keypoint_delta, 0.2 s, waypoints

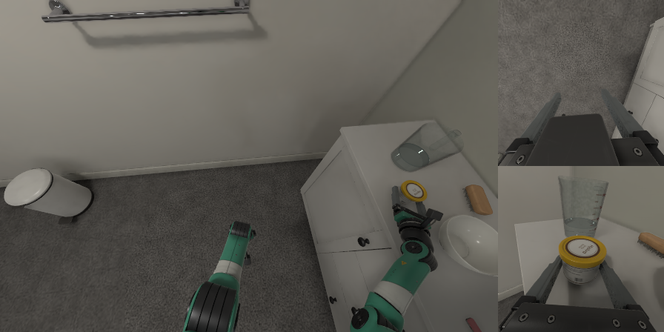R 577 610 206, 47 32 82, 86 1 -50, 68. L -27 826 72, 0 100 0, 94 0 34, 80. Base. Camera 1538, 0 88 47, 100 0 0

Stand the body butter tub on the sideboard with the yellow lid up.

R500500500506500497495500503 L500500500 B500500500
